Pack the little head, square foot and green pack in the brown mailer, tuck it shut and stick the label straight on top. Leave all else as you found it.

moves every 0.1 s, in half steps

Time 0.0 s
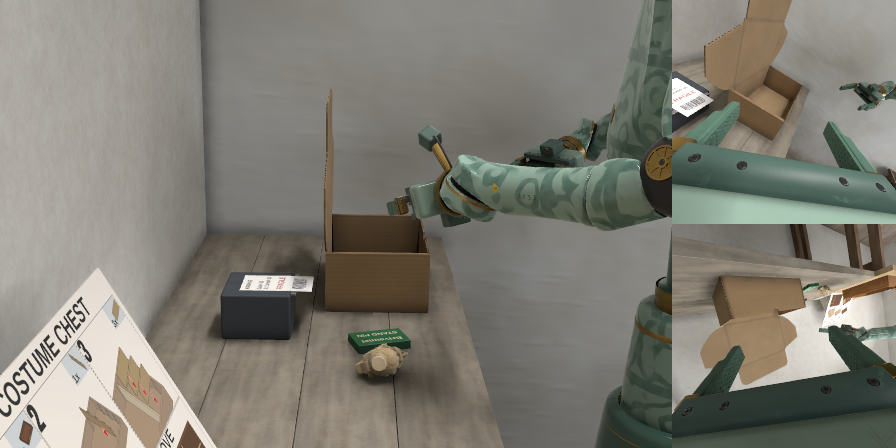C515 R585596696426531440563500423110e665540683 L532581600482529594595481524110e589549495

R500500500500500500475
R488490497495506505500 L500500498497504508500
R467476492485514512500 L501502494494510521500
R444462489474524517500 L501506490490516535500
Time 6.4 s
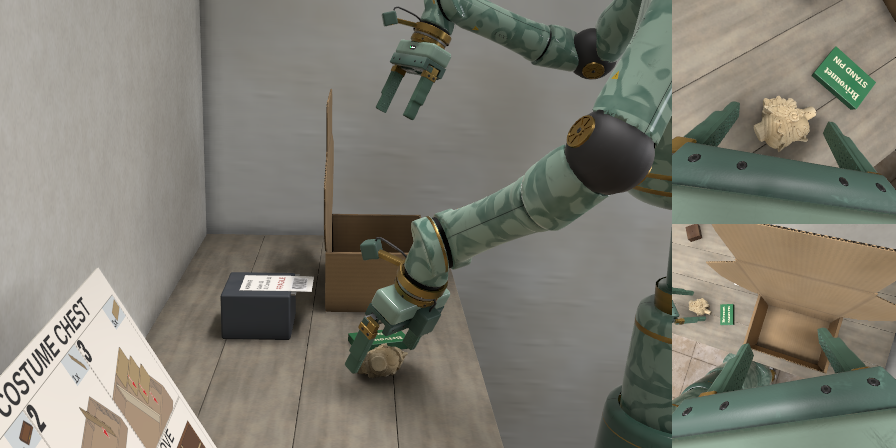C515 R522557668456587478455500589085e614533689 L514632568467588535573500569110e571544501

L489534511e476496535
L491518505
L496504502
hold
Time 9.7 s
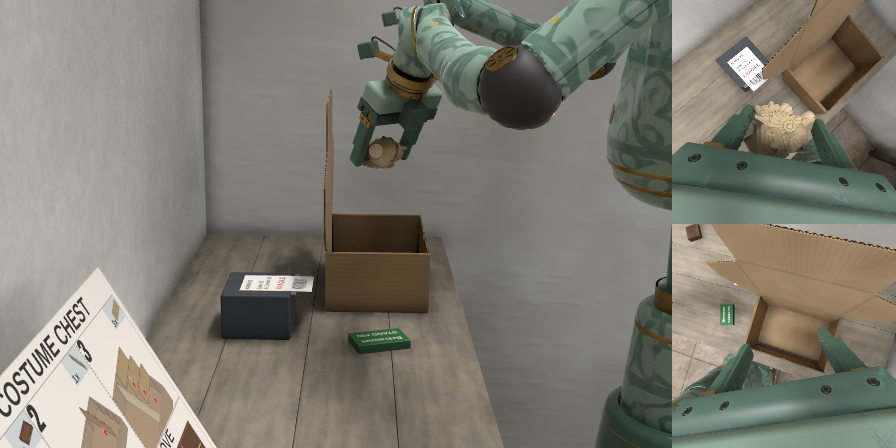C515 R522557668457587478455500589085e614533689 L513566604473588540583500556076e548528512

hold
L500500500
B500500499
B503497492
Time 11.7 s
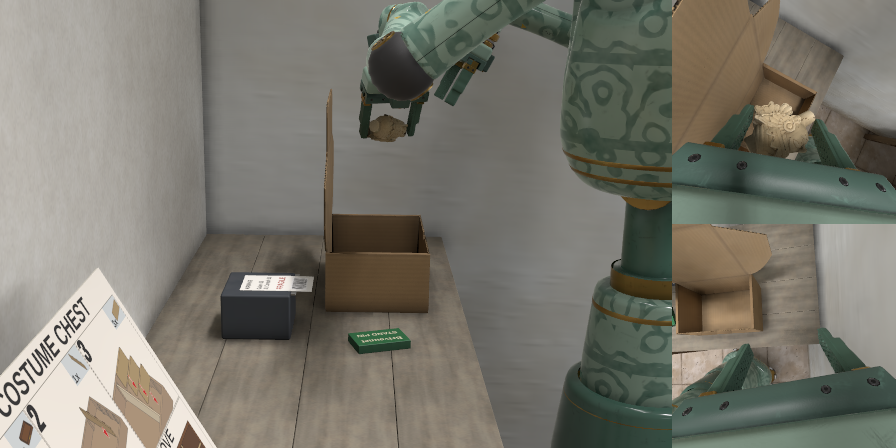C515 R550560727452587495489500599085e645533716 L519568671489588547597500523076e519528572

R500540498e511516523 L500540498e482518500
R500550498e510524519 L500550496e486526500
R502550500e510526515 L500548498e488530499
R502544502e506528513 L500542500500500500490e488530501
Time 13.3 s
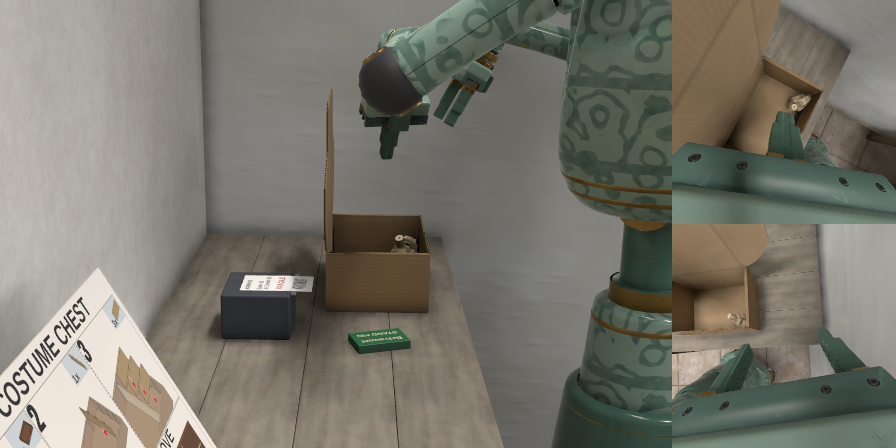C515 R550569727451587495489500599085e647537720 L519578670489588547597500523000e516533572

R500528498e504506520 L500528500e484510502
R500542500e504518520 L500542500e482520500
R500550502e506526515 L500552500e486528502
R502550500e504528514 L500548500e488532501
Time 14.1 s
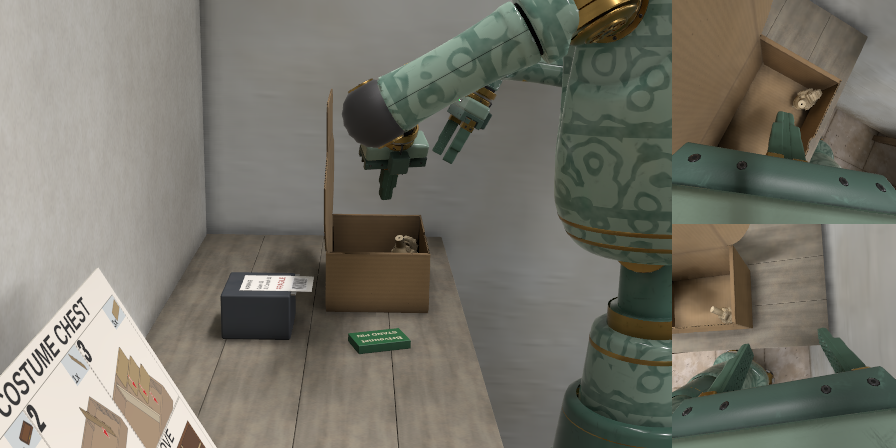C515 R550589727452587495489500599085e649547727 L519597670489588547597500523000e511544573

R500538500e501530512 L502540500e488532503
R502534500e502526514 L502534500e486528504
R502518500e500518516 L500520500e484518504
Re501504512 L500504500e488502503
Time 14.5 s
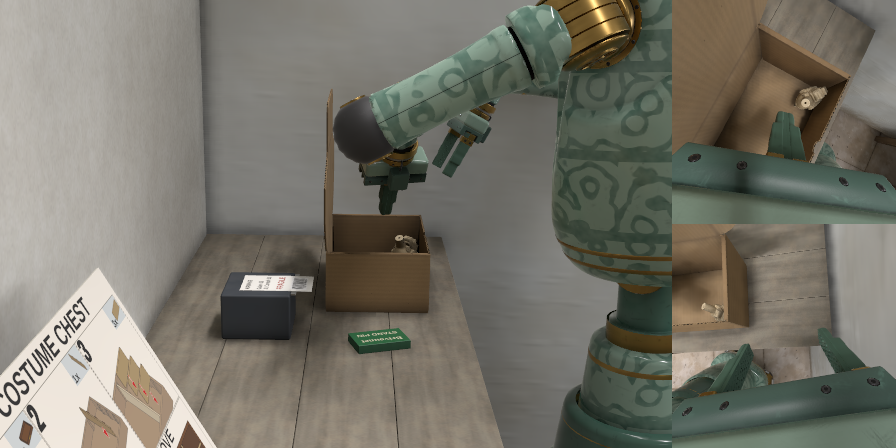C515 R550595727452587495489500599085e649553729 L519603670489588547597500523000e508550573

hold
hold
L502502498
hold
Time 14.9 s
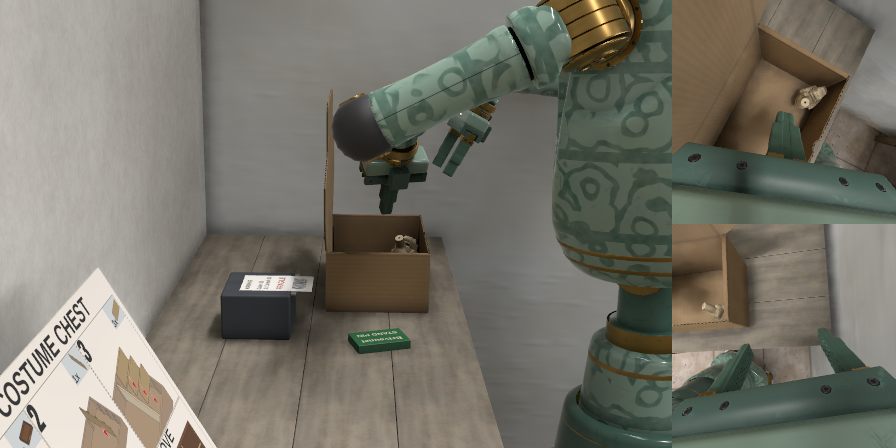C515 R550594727452587495489500599085e649553730 L519603670489588547597500523000e507549574

L500504502500502498537
L505510507497506492500
L510518515494512487500
L515526524492518481500
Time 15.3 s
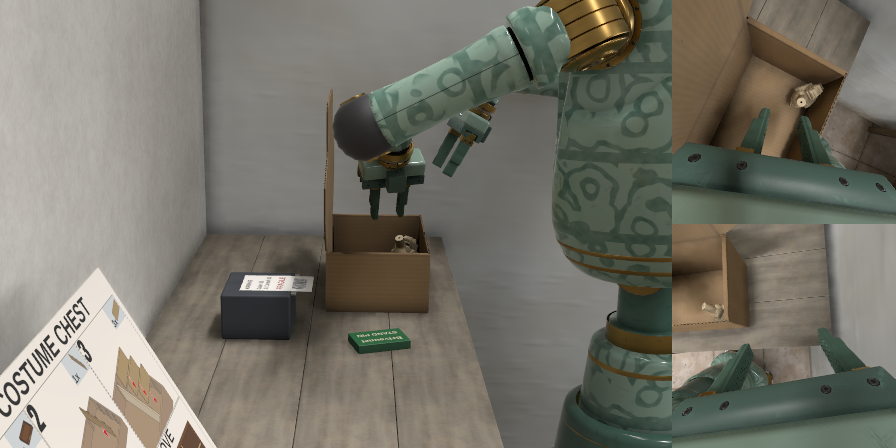C515 R550594727452587495489500599085e649553730 L521606673498590544598494517037e507549576

L518530528489520475500
L518530528489520473500
L517526526491520477500
L514520518494518481500
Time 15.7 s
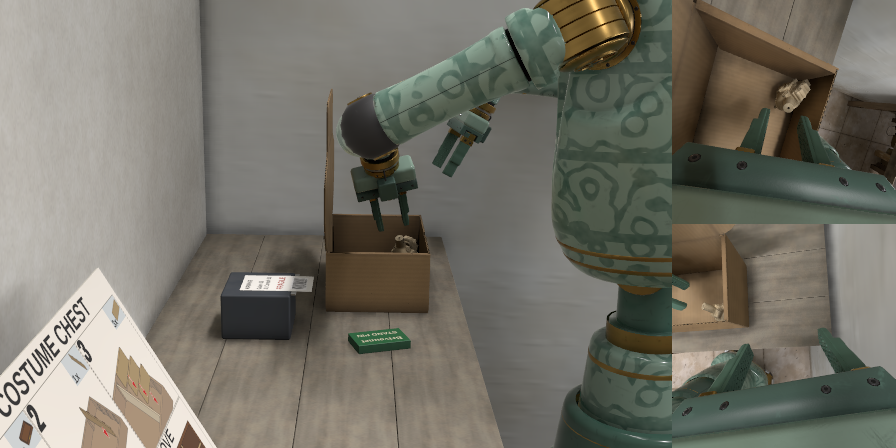C515 R550595727452587495489500599085e649553730 L524613679521591535597476503037e510550586

L510518513496512486500
L508524513
L508530513
L507530511500500500500
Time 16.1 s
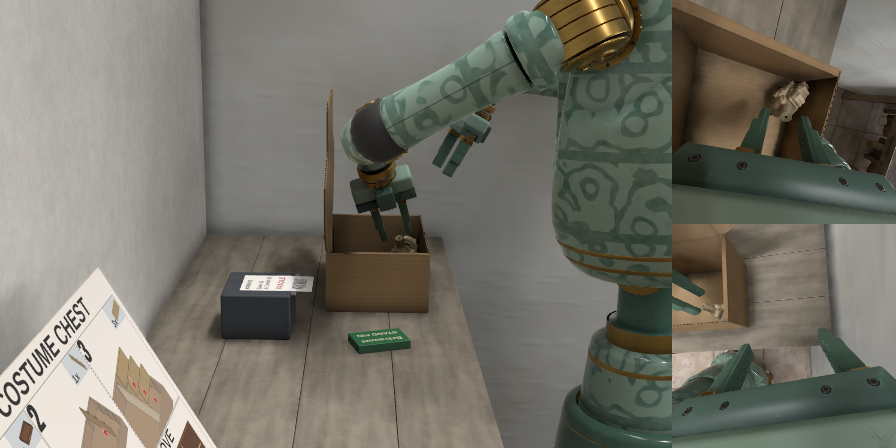C515 R550595727452587495489500599085e649553730 L526618681527590533596472499037e514553591

L505522509
L503512506
hold
hold
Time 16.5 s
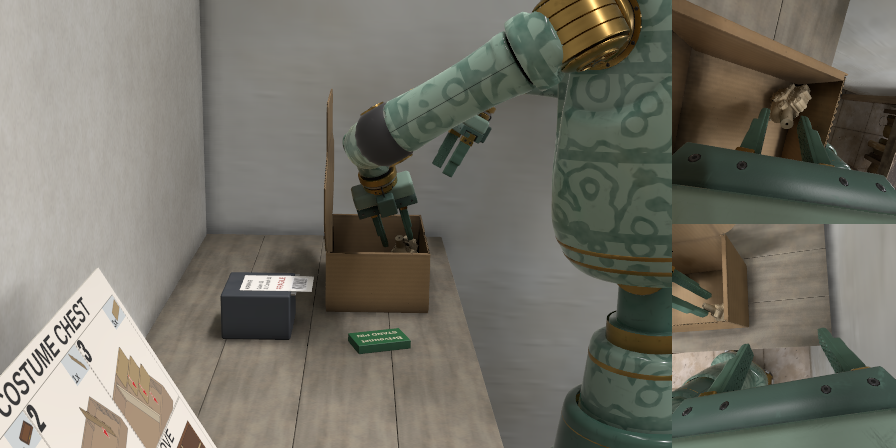C515 R550595727452587495489500599085e649553730 L527621683527590533596472499037e515555593

L500498498500500500463
hold
hold
hold
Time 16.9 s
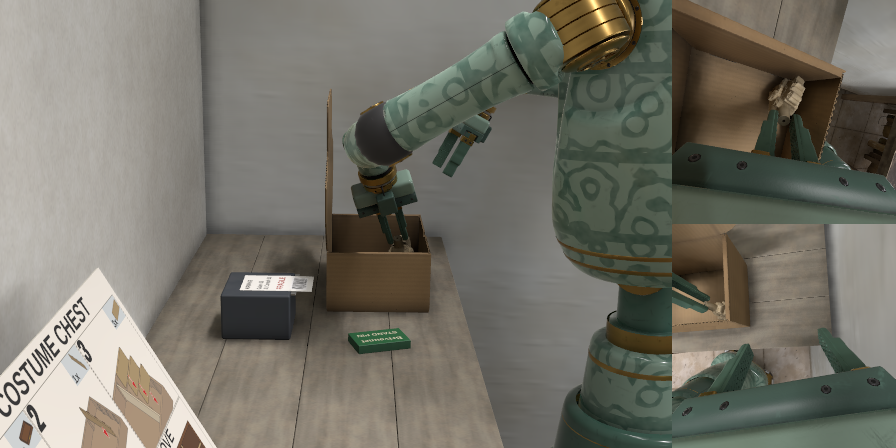C515 R550594727452587495489500599085e649553730 L527620682527590533596472499017e515554593

hold
hold
L495492493
L490482487
L490484487500494500500
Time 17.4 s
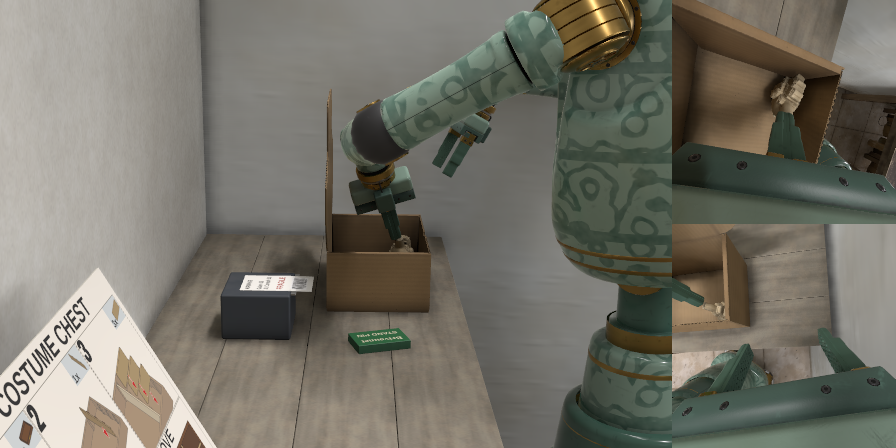C515 R550595727452587495489500599085e649553730 L526618681527590533596472499000e514554591

L493492493500486500500
hold
L500498498
hold
hold
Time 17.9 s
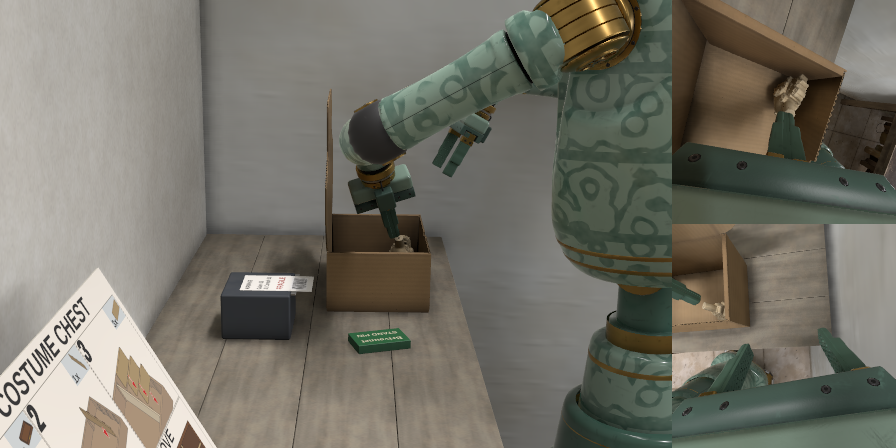C515 R550595727452587495489500599085e649553730 L525617680525590535596472505000e513553589

L502502504494504503540
L503504510489508507540
L504506518483512510540
L506508519479514511528
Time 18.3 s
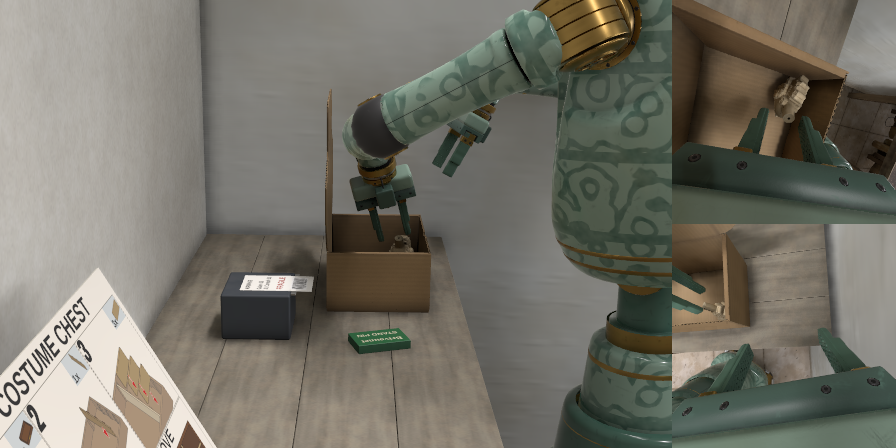C515 R550595727452587495489500599085e649553730 L525618682523594527597476502040e515551596

L506506517479514511500
L503508512483512510500
L503512510491506507500
L505518511
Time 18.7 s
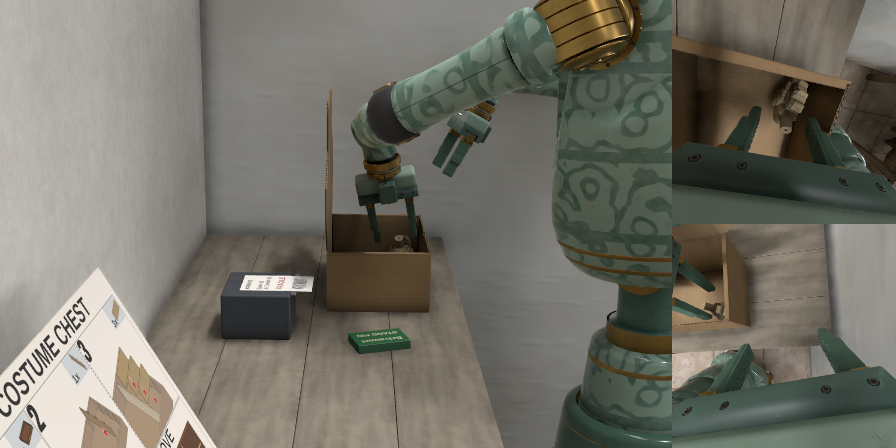C515 R550595727452587495489500599085e649553730 L526620685518597513598482496058e520549607

L507524509
L505524507
L503514506
hold
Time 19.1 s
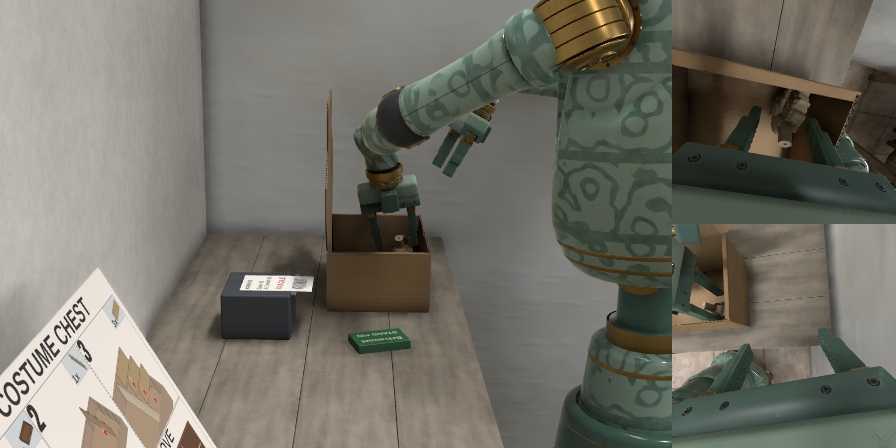C515 R550595727452587495489500599085e649553730 L527625687518598513598482496058e524551610

hold
hold
L502500500
L502506500
L502510500
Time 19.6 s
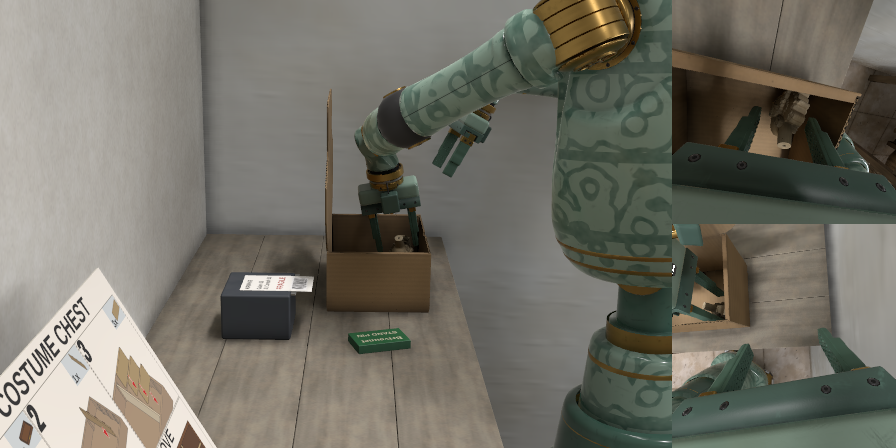C515 R550595727452587495489500599085e649553730 L527625687518598513598483496058e524551610

L502510500
L500510498
L500510498
L500510500
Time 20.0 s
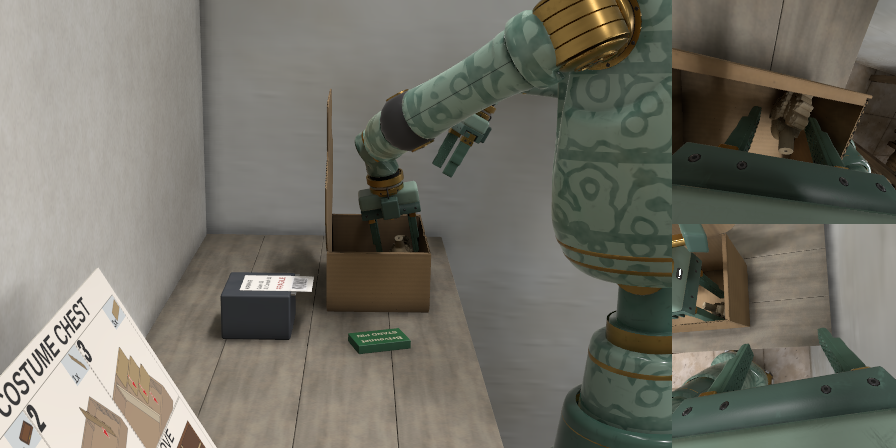C515 R550595727452587495489500599085e649553730 L527628687518598513598482496058e525552611

L500510500
L500512500
L502512500
L502510500
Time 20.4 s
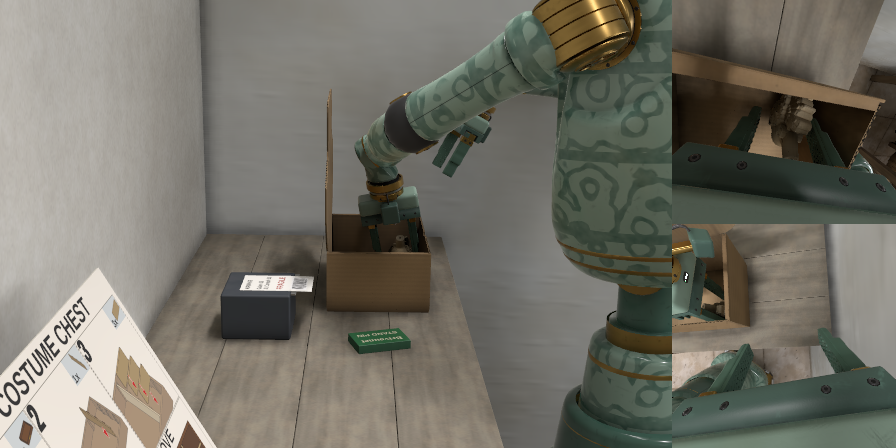C515 R550595727452587495489500599085e649553730 L527631687518598513598482496058e527553611

L500510500
L500510500
hold
hold
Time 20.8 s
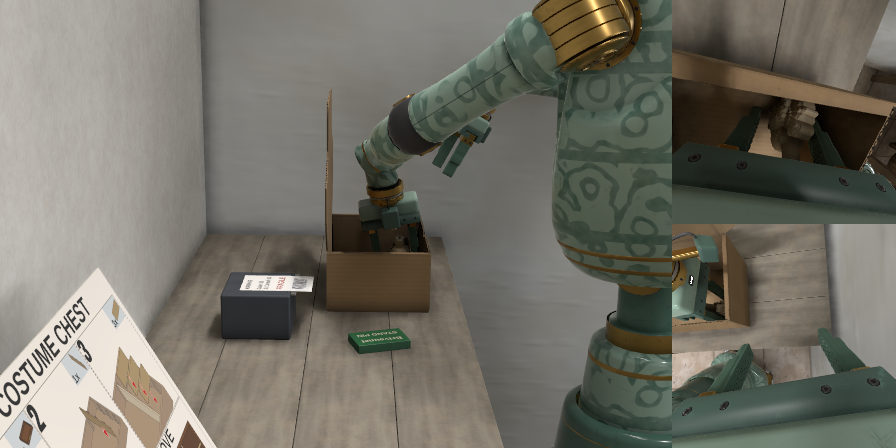C515 R550595727452587495489500599085e649553730 L528633687518598513598482496058e528554612

L500498498500502500460
L500498498500502500460
L500498500500500500460
L500500500500500500490
L500500500500500500490
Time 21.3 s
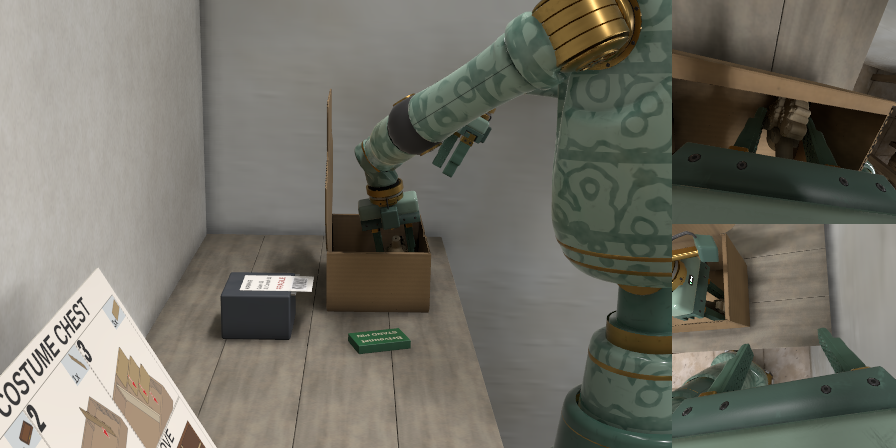C515 R550595727452587495489500599085e649553730 L527632687518598513598482496046e528554612

L500500500500500502490
hold
hold
hold
hold
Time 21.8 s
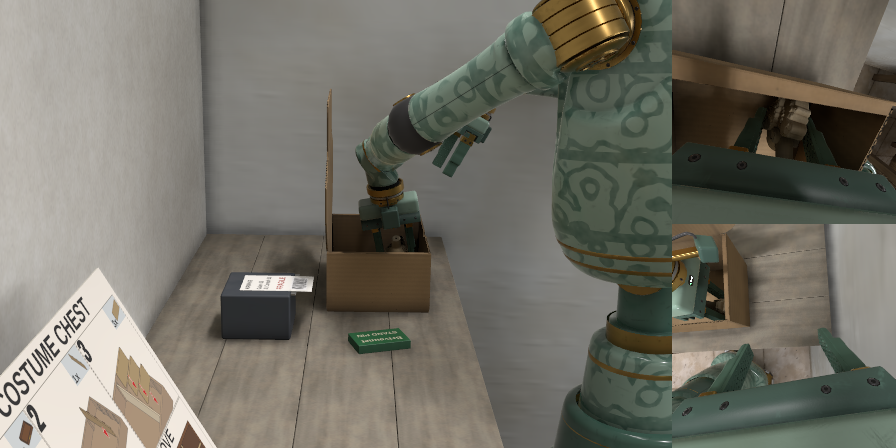C515 R550595727452587495489500599085e649553730 L527632687517598513598483496046e528554612

L495490495
L489482489
L480484484
L476492481
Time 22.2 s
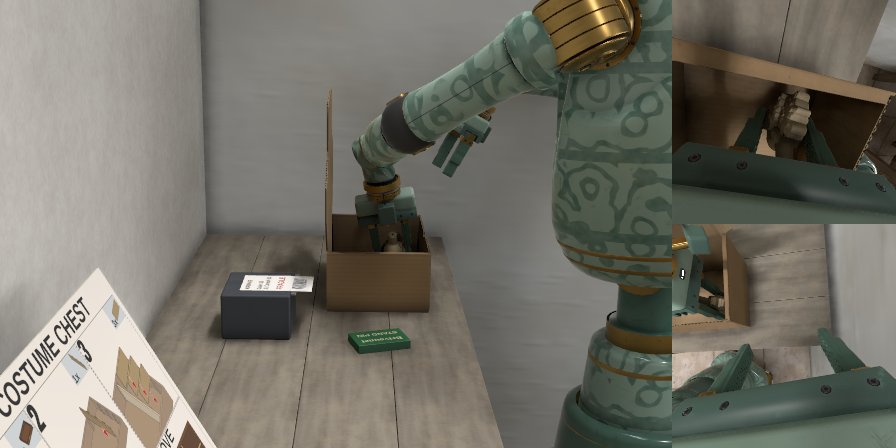C515 R550595727452587495489500599085e649553730 L525630685517598513599483496046e525553609

L476500483
L478504485
L486510488
L493514493500500500518
